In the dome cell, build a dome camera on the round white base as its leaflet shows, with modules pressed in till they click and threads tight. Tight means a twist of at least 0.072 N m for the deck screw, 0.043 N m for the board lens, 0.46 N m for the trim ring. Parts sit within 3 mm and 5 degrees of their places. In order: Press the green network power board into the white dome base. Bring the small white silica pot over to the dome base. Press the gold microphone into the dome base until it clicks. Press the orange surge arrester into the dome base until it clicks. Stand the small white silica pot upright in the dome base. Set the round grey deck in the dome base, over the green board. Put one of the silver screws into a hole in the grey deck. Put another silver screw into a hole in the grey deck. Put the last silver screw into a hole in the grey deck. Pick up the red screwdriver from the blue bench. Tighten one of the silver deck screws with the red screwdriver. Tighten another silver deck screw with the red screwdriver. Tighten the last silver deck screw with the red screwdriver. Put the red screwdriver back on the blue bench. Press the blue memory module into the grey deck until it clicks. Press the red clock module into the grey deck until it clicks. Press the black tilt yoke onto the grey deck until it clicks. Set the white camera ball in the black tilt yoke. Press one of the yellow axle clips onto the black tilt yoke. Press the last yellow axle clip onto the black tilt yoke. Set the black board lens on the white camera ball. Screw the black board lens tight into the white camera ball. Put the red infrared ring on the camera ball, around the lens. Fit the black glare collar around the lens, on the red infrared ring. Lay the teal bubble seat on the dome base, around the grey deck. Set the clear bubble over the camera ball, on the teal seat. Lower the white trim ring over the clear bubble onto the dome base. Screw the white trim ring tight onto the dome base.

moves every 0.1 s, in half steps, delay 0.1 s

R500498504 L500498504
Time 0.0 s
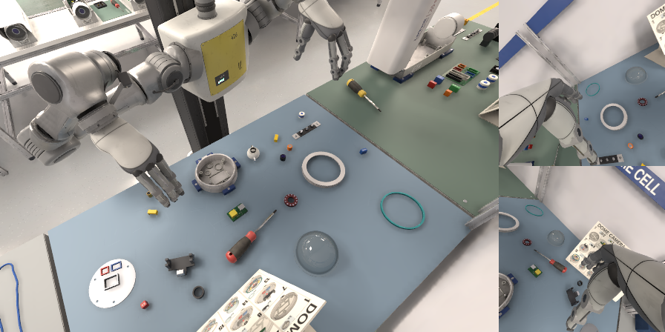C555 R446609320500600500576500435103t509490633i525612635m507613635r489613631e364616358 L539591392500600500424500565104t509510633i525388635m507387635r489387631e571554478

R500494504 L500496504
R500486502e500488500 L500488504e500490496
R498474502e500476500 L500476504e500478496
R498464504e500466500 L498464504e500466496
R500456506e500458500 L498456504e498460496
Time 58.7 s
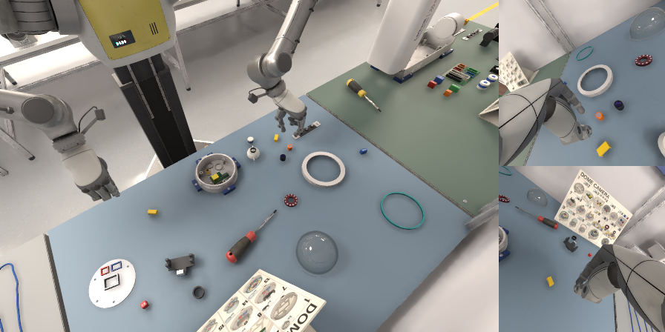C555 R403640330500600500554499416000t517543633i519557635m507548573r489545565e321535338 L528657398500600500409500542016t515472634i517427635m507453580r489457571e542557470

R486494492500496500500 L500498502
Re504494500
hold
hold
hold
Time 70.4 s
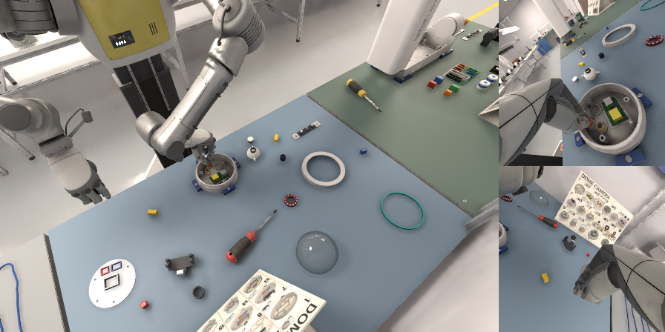C555 R400639328500600500557500418000t517540634i519552635m507547572r489544564e317534341 L459664374502600498424500435000t517457635i518445636m507453580r489457571e491571405

Rm500500501 Lt501495499i500501500r500500497
Rr500500501 Lt501496499i500499500m500500497r500499497
Lt501495499i501503499
Rt501504498 L502506502t501495498m500500498r500499498
Ri500502500 L502514502t500497499i500499500m500500501r500500501
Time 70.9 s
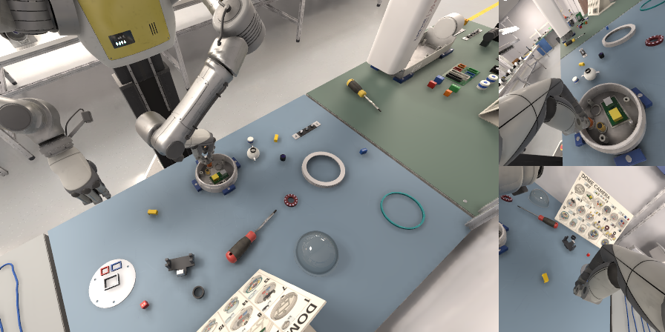C555 R400639328500600500557500418000t517540634i519552635m507547573r489545565e317534341 L459664374502600498424500435000t517458635i518446635m507453575r489456567e491571405

L500516504m500500502r500501502
L498514504t501493498i500503499m500500503r500501503
L498514502t503486496i502511496m500500501r500500501
L500514502t504479492i503518492m500500499r500500499
Lt504481493i503516493m500500497r500499498
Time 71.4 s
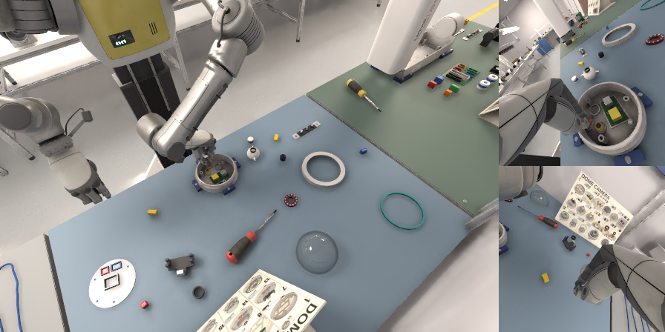C555 R400639328500600500557500418000t517540633i519552635m507547573r489545565e317534341 L459665374503600498424501435000t517458635i519446635m507453577r489456569e491572405

Lt502488497i501509497m500500498
Rt501504499 Lt506456474i510542471m500500497r500499497
Lt507455474m500500497
L498514502t506456474m500500497r500500497
L498508502t506456474m500500497r500499497
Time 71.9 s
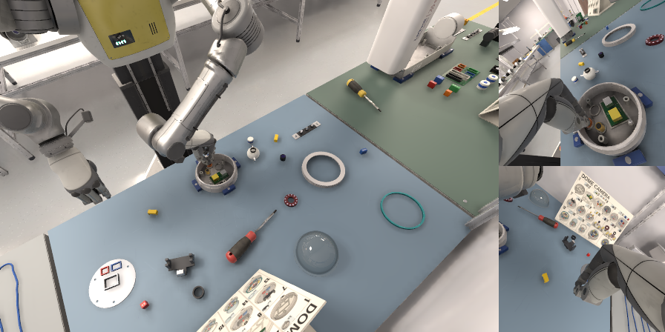C555 R400639328500600500557500418000t517540633i519552635m507547573r489545565e317534341 L459665374503600498424501435000t517456635i518446635m507453573r489455565e491572405

L498502502t506456474m500500497
L498494502t506457474r500499497
L498490502t506459476i509541473m500499498
Ri500503500 L500490504t504466482i507533481
Lt505464481i508536479
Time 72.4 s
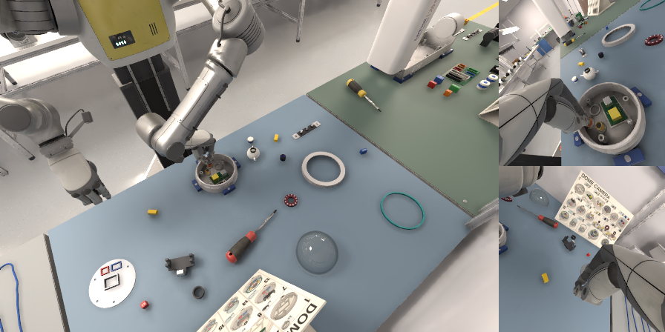C555 R400639328500600500557500418000t517540633i519552635m507547573r489545565e317534341 L459664374502600498424501435000t518454634i518445635m507453569r489454561e491571405

Rt501503498 Lt505463480i508537478r500500501
Rt501503499 Lt505463480
Lt505465481i508535479
Lt505464481i508536479m500500501
Lt506470485i506531484m500499498r499499497
Lt505476489i505524488m500499497
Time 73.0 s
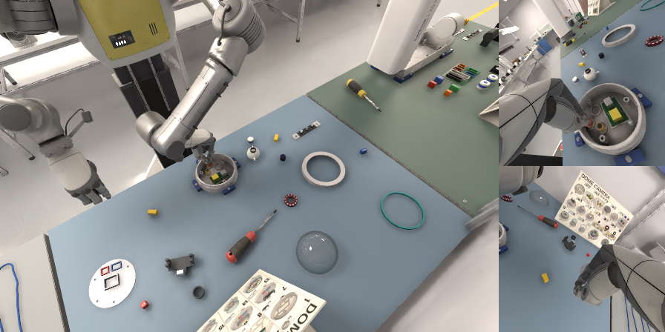C555 R400639328500600500557500418000t517540633i519553635m507547573r489545565e317534341 L459664374502600498424500435000t518454634i518445635m507452569r489454562e491571405

Lt503485493i503516493
Ri500502500 Lt502492496i502509497m500499497r500499498
L500496502t501495497i501505498r500499498
L500478504t500502498i500498500m500501502r500501501
L504460506498502498500t498514500i498485502m500503508r501503508
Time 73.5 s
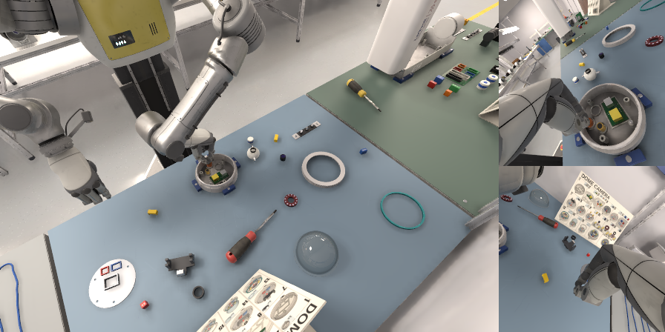C555 R400639328500600500557500418000t517540633i520552635m507547573r489545565e317534341 L459662374502600498424500435000t517457633i519444636m507450565r489453558e492569405

L518460520490506492500t497522500i498475502m500504512r501503512
L536472536482512486500i498478500m500501511
L552484552472518480500t498511500r500501506
L562492560466522476500t499503500i499497499m500499504
L566498566462524474500t500499501
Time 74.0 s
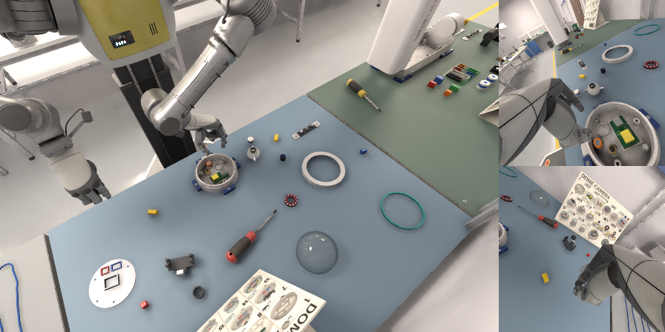C555 R400639328500600500557500418000t517540633i520552635m507547573r489545565e317534341 L467656381512597481417500444025t514478633i516420636m507453578r489457570e497560408

L568502566460524476500i500502500r500500501
L568506566460524478500
L566510564460524480500t500499500
L560512558464520482500
L550516550468516486500i500501500
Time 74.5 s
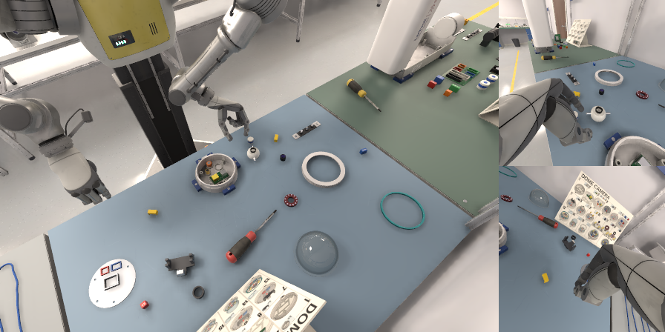C555 R400639328500600500557500418000t517540633i520552635m507547573r489545565e317534341 L485657396521580444407499464023t514476634i516421636m507453580r489457571e504556413

Rt501504499 L540518538474514490500t500499500
L530520530482510492500i500501499
L518518518488506494500i500502499
L508516510
L502508506
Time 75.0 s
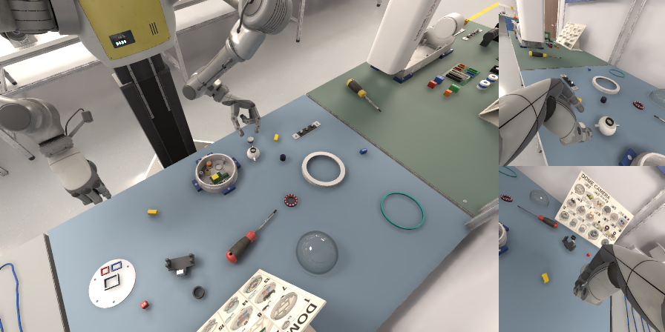C555 R400639328500600500557500418000t517540633i520553635m507547573r489545565e317534341 L493661403519567429403500474021t514476634i517423635m507453580r489457572e507565414

hold
hold
L502500502
hold
hold
hold
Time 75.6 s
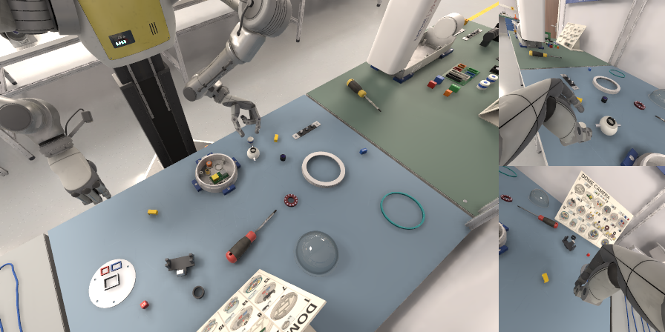C555 R400639328500600500557500418000t517540633i520553635m507547573r489545565e317534341 L494662403520567429403500474021t514476634i517423635m507453580r489457572e507567415

L500516502
L500530502498500500500
L500534504
Rt501503499 L502530504
L500524502
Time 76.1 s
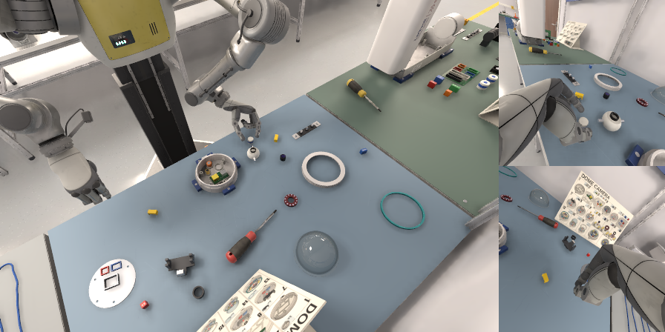C555 R400639328500600500557500418000t517540633i520553635m507547573r489545565e317534341 L494668403520567428403500474021t514476634i517423635m507453580r489457572e506572415

L500516502
hold
L500502504
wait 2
Lt501497500i500503500
Lt501496500i500504500
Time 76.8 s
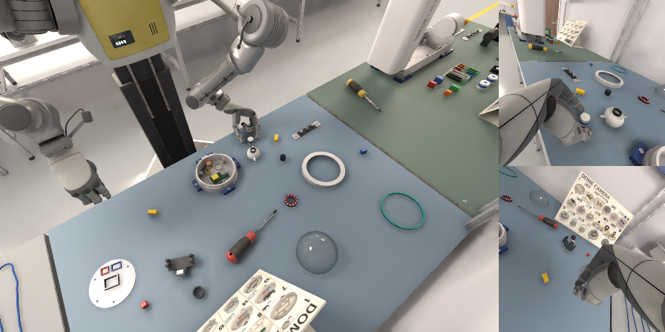C555 R400639328500600500557500418000t517540633i520552635m507547573r489545565e317534341 L493670403519566428404500474021t514475634i517423635m507453580r489457572e506575415

L502502502500500500500i500504500
Lt501495500i500504500
Lt501495500i500504500
Lt501495500i500504500
Lt501494500i500505500
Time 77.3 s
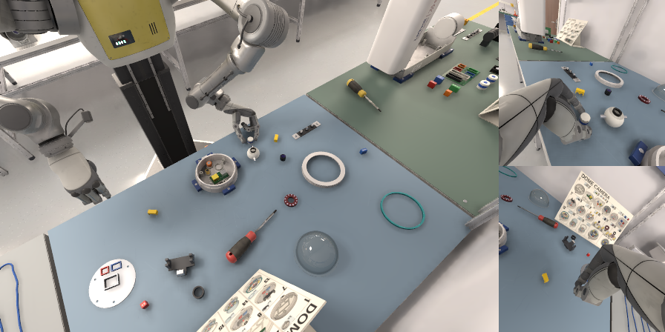C555 R400639328500600500557500418000t517540633i520552635m507547573r489545565e317534341 L493670403519566428403499474015t515472635i517430635m507453580r489457572e506575415

Lt501494500i500505500
Lt501494500i500505500
Lt501493500i500505500
Lt501494498i501504499r500500499
L502502502t501490497i501508497m500500498r500500497
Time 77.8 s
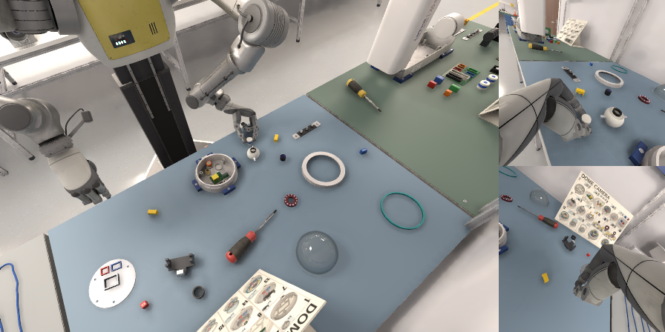C555 R400639328500600500557500418000t517540633i520552635m507547573r489545565e317534341 L493670403519566428403499474009t515469636i517434636m507453580r489457572e506575415

Lt501486496i502511496m500500496
Lt501487496r500500497
Lt501486497m500500497r500500497
Lt501486497m500500497r500500497
Lt501486497i501511497m500500497r500500497
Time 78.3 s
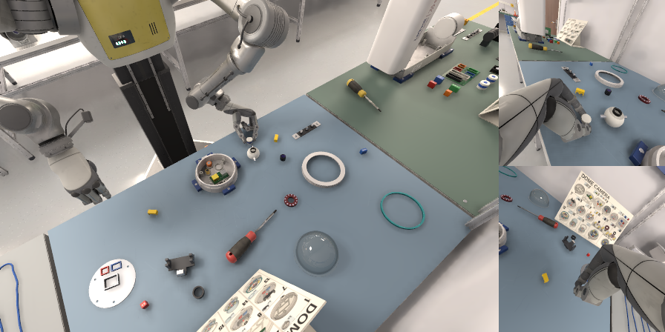C555 R400639328500600500557500418000t517540633i520552635m507547573r489545565e317534341 L493670403519566428403499474008t515468635i517435635m507453576r489457567e506575415

Lt501486496m500500497r500500497
Lt501487496m500500497r500499497
L502492502504500500500t501487496m500500497r500499497
L504476504510500502500t501487496m500500497
L506468504524498506500t501489497i502510496m500500497r500499498
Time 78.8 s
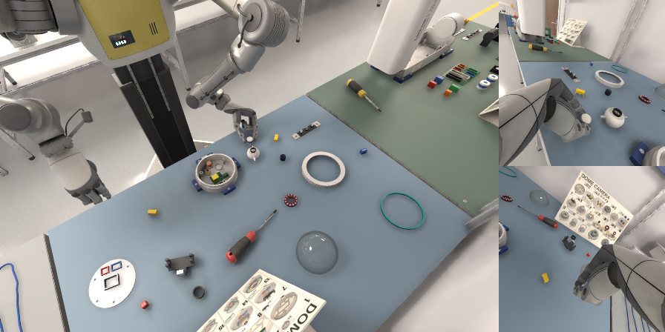C555 R400639328500600500557500418000t517540633i520552635m507547573r489545565e317534341 L494670403519568429403500474008t516467634i517435636m507453571r489456562e506574415

L508474506540496510500t500493499i501507498m500499498r500498499
L510480506550496514500t500492498i501508497
L512486504554498516500t500490497i501509497
L512490504556498518500t501489497i502511497
L512492504556498518500t501488497i502511497
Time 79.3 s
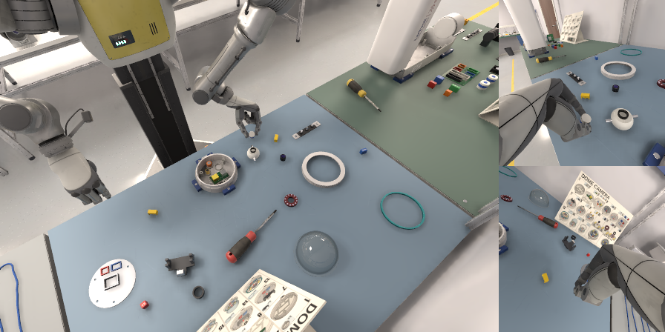C555 R400639328500600500557500418000t517540633i520552635m507547573r489545565e317534341 L496665405512591461404501471008t516467634i517434635m507452568r489454561e511555418

L512494504554496518500t501487497i502512496r499500499
L512496502554496518500t501488497m500500499
L512498502554498520500t501488497
L512498504554498520500t501487496
L512500506554496520500t501487497
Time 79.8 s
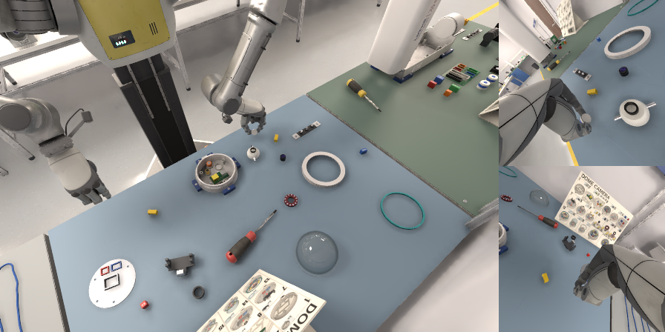C555 R400639328500600500557500418000t517540633i520552635m507547573r489545565e317534341 L498665408498600509405501469008t516467634i517435635m507452568r488454560e514546423

L512504504552496520500t501487497
L512506504552496520500t501488497
L512510506550498520500t501488496
L508514506542498516500t501488496
L506520506530498512500t501487496
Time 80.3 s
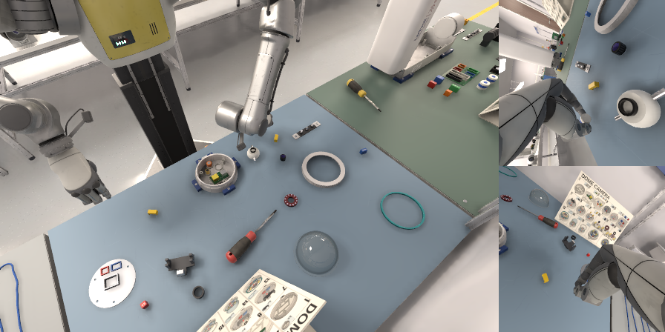C555 R400639328500600500557500418000t517540633i520552635m507547573r489545565e317534341 L501666410481582553406500466008t516467634i517435635m508452568r488454560e515556422

Rt501504499 L504522506518500508500t501487497
L502520504508500504500t501487497
L502514504t500491498i501508498
Lt500494499i501505499m499500501r500500501
L500500502498502498500t500494499m499500503r501501502
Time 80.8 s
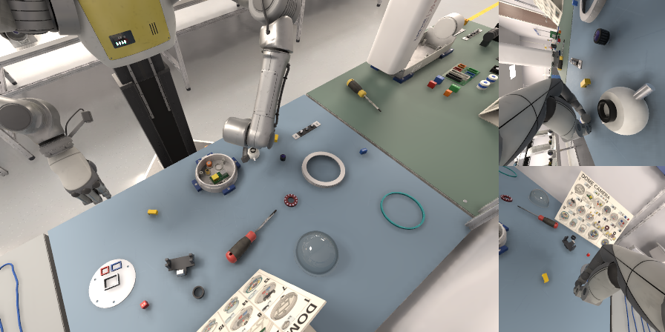C555 R400639328500600500557500418000t517540633i520553635m507547573r489545565e317534341 L501670411476574563406500465009t516468635i517434635m507452568r488454560e513565420

Lt500492498i501507498r501501503
Lt500491498i501509498r500500501
Lt500490497i501510497m500500499
Lt500489497i501511497r500499499
L500500504t500494499i501505499m500500499
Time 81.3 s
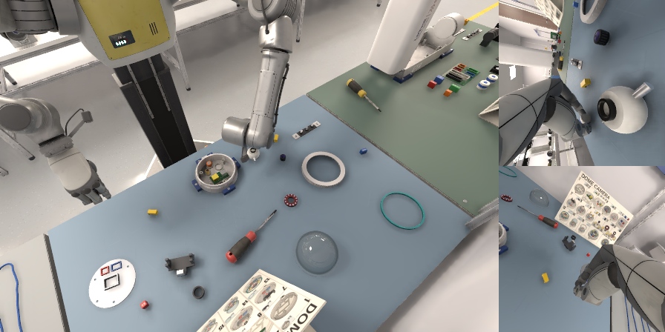C555 R400639328500600500557500418000t517540633i520553635m507547573r489545565e317534341 L501670411477575563406500465008t516468635i517434636m507452570r489454562e513565419

L494500508t500500501i500499500m500500501r500501501
L492500508t500501500r500501501
Rt501503499 Li500499500
Lt500501500i500499500
Lt500501500i500498500
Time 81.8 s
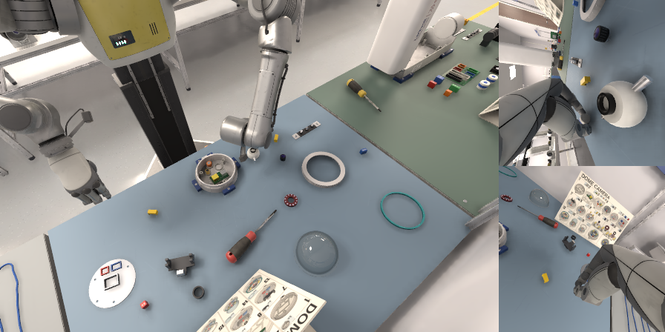C555 R400639328500600500557500418000t517540633i520553635m507547573r489545565e317534341 L500670411477575563406500466011t515469635i517433636m507452570r489455563e513565419

Lt499505500i499495500
Lt499505499i499493499m500500502r500501504
Lt500503499m500503505r500501506
Li500497500m500502505r500501506
Lm500500503r500501505
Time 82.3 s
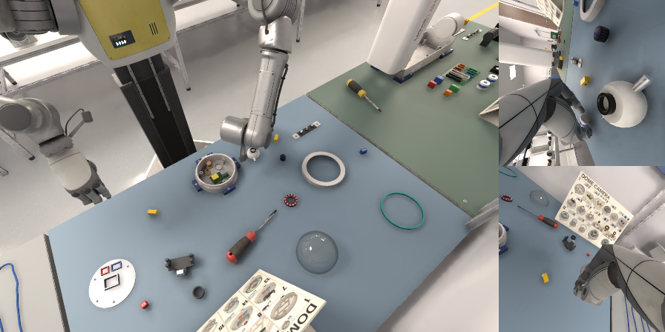C555 R400639328500600500557500418000t517540633i520553635m507547573r489545565e317534341 L500670411477575563406500466018t515474634i516426635m507454573r489456567e513565419

Lm500500503
hold
Lm500500502
Lm500500503
hold
Lm500499502
Lm500499501
L500498504490498498500
L498496508478500492500
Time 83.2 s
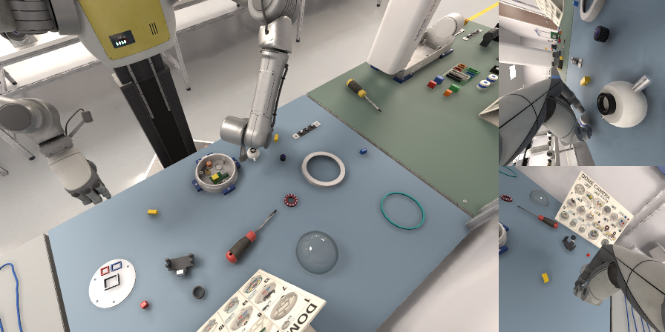C555 R400639328500600500557500418000t517540633i520553635m507547573r489545565e317534341 L500670411477575562406500466018t515474634i516425636m507453579r489457571e513565419

L498494510466500486500e526470526
L498492510456500484500e528466530
L498492512450500482500e520460524
L496492512448500482500e514460518
L496494512448500482500
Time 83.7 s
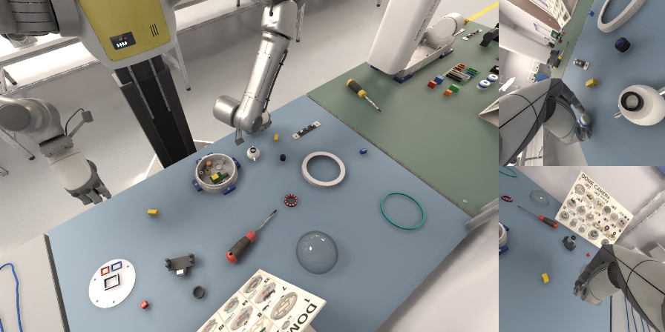C555 R400638328500600500557500418000t517540633i520553635m507547573r489545565e316534341 L500670412487593535406500465018t515474634i516425636m507453580r489457571e518556425

L496496512450500480500
L496498512450498480500
L496500514450498480500
L498502514448500480500
L498502514448500480500
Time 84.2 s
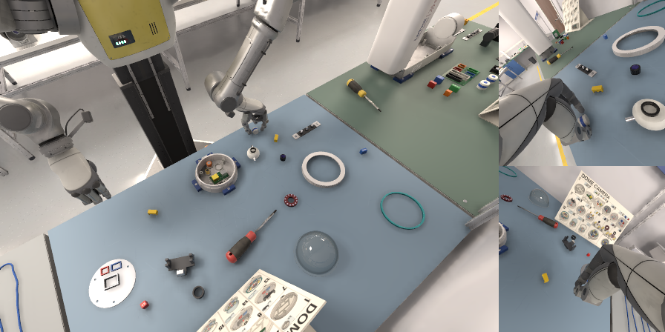C555 R400639328500600500557500418000t517540633i520553635m507547573r489545565e317534341 L499670413504599489406500465018t515474634i516425636m507453580r489457571e518552426

L496504512450500480500
L496506512450498482500
L496506510454498484500
L498504510460500484500e472562476
L500504508470500486500e472550478
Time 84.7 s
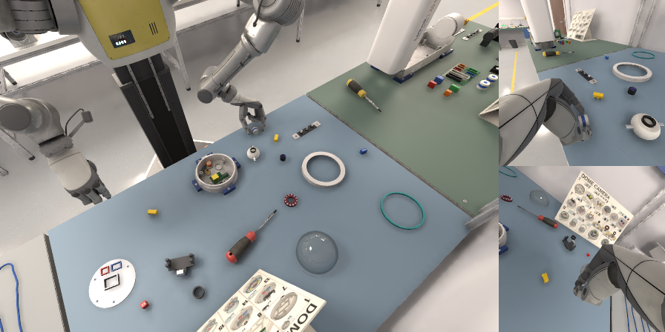C555 R400639328500600500557500418000t517540633i520553635m507547573r489545565e317534341 L499670413518583447406499466018t515474634i516425636m507453580r489457571e515566422

L500502506480498490500e484538490
L500502504488498494500
L500502504492500496500
hold
hold
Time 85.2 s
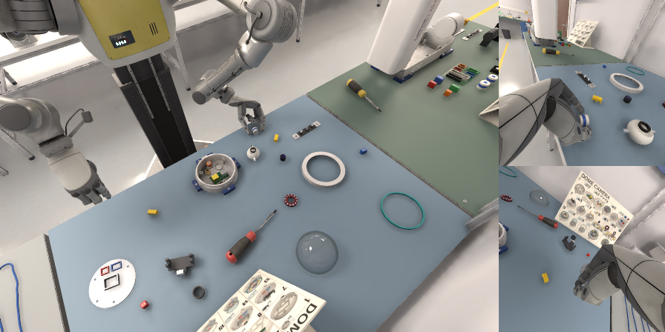C555 R400639328500600500557500418000t517540633i520553635m507547573r489545565e317534341 L499670413524571434406500466018t515474634i516425636m507453580r489457571e511575419

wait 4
Rt501504499 Lt500500501
hold
L500500506t500498501i500504500
L498500510t501495500i500506500
L498500512t501493500i500506500
Lt501493500i500506500
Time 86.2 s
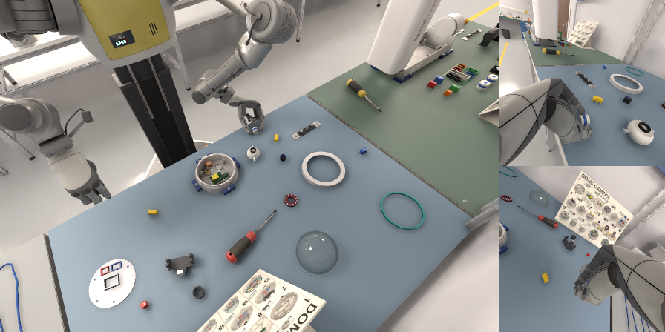C555 R400639328500600500557500418000t517540633i519553635m507547573r489545565e317534341 L499670414524571433406500466015t515472635i517428636m507453580r489457571e511575419

Lt501494500i500506500
Lt500498499i500503499
Lt501494498i501506498
L500500502t500492497i501507497m500500497r500500497
Lt501493498i501505498
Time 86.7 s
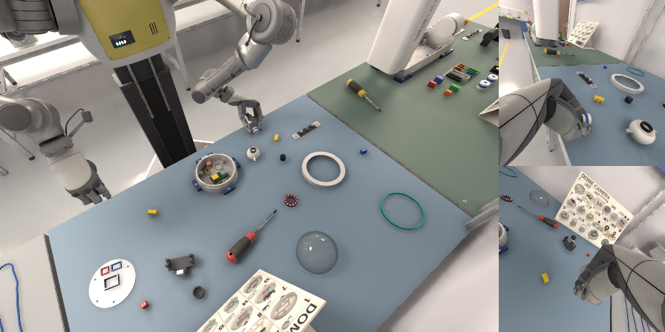C555 R400639328500600500557500418000t517540633i519553635m507547573r489545565e317534341 L499670415524571433406500466008t516467635i516432636m507453580r489457571e511576419

Lt501494499m500500496r500500497
Lt500494499m500500497r500500497
Lt500494499m500500497
hold
Lt500494498m500500498r500499498
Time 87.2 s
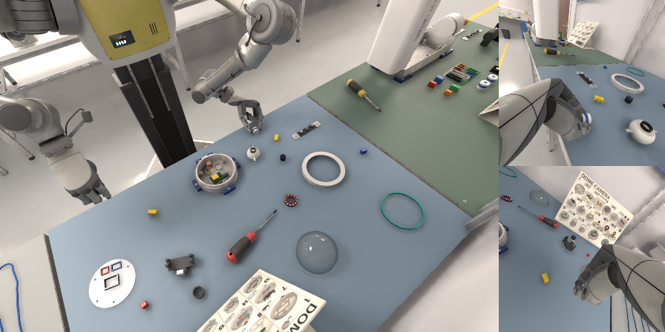C555 R400639328500600500557500418000t517540633i519553635m507547573r489545565e317534341 L499670415524571433406500466008t516466635i517432635m507453574r489457566e511576419

L500494502504500500500
L500484502512500504500
L502478500522498508500
L504480496538500514500t500494499i500506499m500500499r500499500
L504486494548500518500t501493498i501507498r500499499
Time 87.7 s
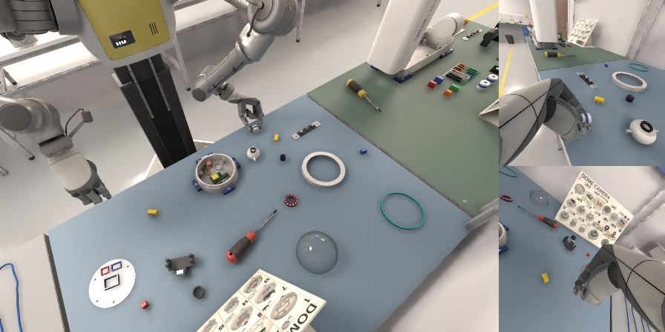C555 R400639328500600500557500418000t517540633i519553635m507547573r489545565e317534341 L499668415522579443406501465008t516466634i517432635m507453573r489456564e512570419

L502490492552500520500t500491498i501508498m500499498r500499498
L502494494552500520500t501490498i502509498m500499497
L504494492552500522500t501489497i502510497r500499498e506438516
L504496492554500522500t501488497i502512497m500500497r500499498e506456514
L504498490552500520500t501488497e520490522
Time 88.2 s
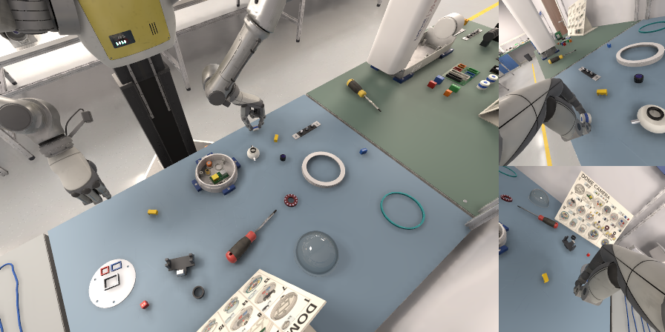C555 R400639328500600500557500418000t517540633i519553635m507547573r489545565e317534341 L499667414507599485406501465008t516466634i517433635m507452570r489454562e515550423

L504500490552500520500t501488497e524518522
L504500492552500522500t501488497m500499499e518526514
L504502494552500522500t501488496
L504504494552502520500t501488496
L502506494550502520500
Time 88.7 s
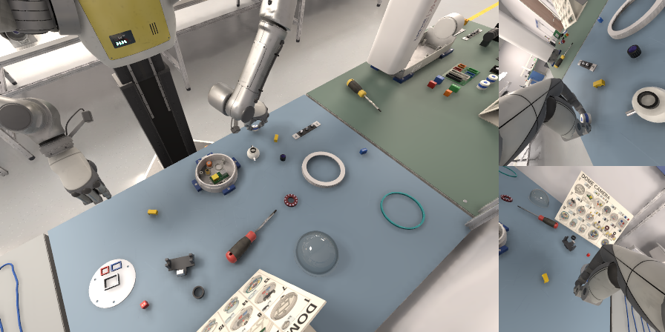C555 R400639328500600500557500418000t517540633i519553635m507547573r489545565e317534341 L499667414489594532406501465008t516466634i517433636m507451567r489454561e518552426

L500506494548500520500
L500508496542500518500
L502512498532500514500
L502514500522500508500
L500516504t501490497i501509497
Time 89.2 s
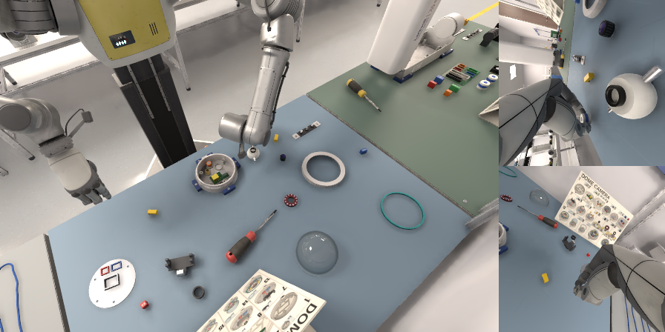C555 R400639328500600500557500418000t517540633i519553635m507547573r489545565e317534341 L499668413476573564406500465008t516466634i517433636m507451567r489454561e514565421

Ri500501500 L500512504t501494498i500506498
L500506504t501495499i500505499m500501502r500501501
Lm500501503r500501502
Lt501492499
Lt501491498i501507498
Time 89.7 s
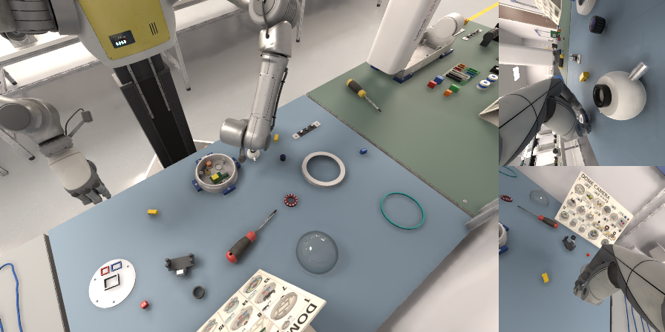C555 R400639328500600500557500418000t517540633i520553635m507547573r489545565e317534341 L498670413476571566406500465008t516467634i517433636m507452570r489454562e513568420

Lt501490497i501509497r500500499
Lt501490497i501510497m500500499r500499499
Ri500502500 Lt501494499i501505499r500500499
Lt500499500i500500501m499500500r500500501
Rt501503499 Lt500501500i500499500m500500501
Li500499500
Lt500501500
Lt500501500i500499500
Lt499505500i499495500
